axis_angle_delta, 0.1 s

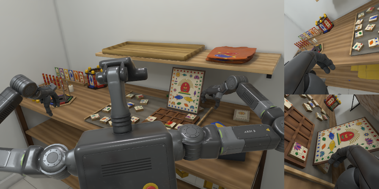R 479 -466 907, 32 -4 -95, 81 53 25, 58, tips 15 11 124, 24 83 126, 6 83 125, -10 40 66, -21 39 60. L 448 317 1011, 18 -3 -98, -97 17 -18, 54, tips 15 -12 124, 24 -81 125, 6 -81 125, -10 -40 66, -21 -39 59. Base. Camera -518 -19 1450, 91 -8 -40, -13 -99 -9

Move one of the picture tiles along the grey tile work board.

right position: 4.7 -3.8 -2.3; rotation: 0.10 0.23 0.97 8.7; gripper: 5.6; thumb: 0.0 0.0 0.0; index: 0.0 0.0 0.0; middle: 0.0 -0.1 0.0; ring: 0.0 0.0 0.0; little: 0.0 0.0 0.0
left position: 0.1 0.0 0.0; rotation: 0.21 0.98 0.05 0.1; gripper: 5.5; thumb: 0.0 0.0 0.0; index: 0.0 0.0 0.0; middle: 0.0 0.0 0.0; ring: 0.0 0.0 0.0; little: 0.0 0.0 0.0
base: 0.0 0.0 0.0
